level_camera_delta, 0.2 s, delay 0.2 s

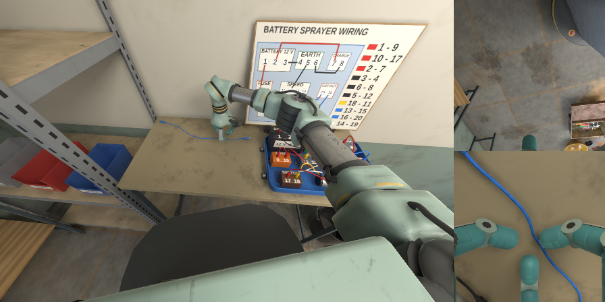R -13 508 516, 8 100 2, -92 9 -39, 22, tips 0 -20 132, 16 9 133, -16 9 132. L -410 205 49, 0 100 0, 99 0 17, 142, tips 0 82 147, 71 -41 147, -71 -41 147. Base. Head -10 50. Camera 530, 0 77 64, 100 0 0

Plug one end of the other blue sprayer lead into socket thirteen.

R571450503517518452501t500500500i500500500m500500500 L499500499 B500500500
